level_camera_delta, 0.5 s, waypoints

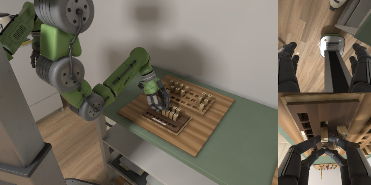R 101 602 716, 40 87 -27, 63 -5 78, 12, tips 19 -14 146, 18 14 146, -18 6 146, -18 -6 146. L -462 472 902, 0 100 0, 97 0 -24, 126, tips 18 74 147, 18 -74 147, -18 -74 147, -18 74 147. Base. Camera 665, -1 58 81, 100 2 0

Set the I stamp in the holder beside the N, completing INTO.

R500500499500500500502t500499500i500501500m500501500r500499500 L500500500 B500500500
